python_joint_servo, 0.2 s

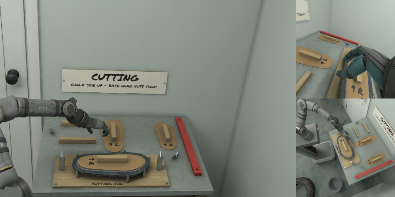R joints -47 46 -77 104 25 26 72, 550 -183 140, 48 -2 -88, 0 -100 3, 38, tips 13 14 105, 17 64 105, 3 65 106. Torso joints 501. Base. Camera -887 -372 1095, 88 0 -48, 5 -99 9
arm.servo_j([-0.820, 0.806, -1.337, 1.823, 0.439, 0.457, 1.252])
arm.gripper.move(0.038)
arm.move_thumb(0.013, 0.014, 0.105)
arm.move_index(0.017, 0.064, 0.105)
arm.move_middle(0.003, 0.065, 0.106)
torso.move(0.501)
base.move(0.000, 0.000, 0.000)

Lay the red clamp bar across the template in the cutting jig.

arm.servo_j([-0.819, 0.807, -1.336, 1.822, 0.439, 0.458, 1.252])
arm.move_thumb(0.013, 0.014, 0.104)
base.move(0.015, -0.059, 0.038)
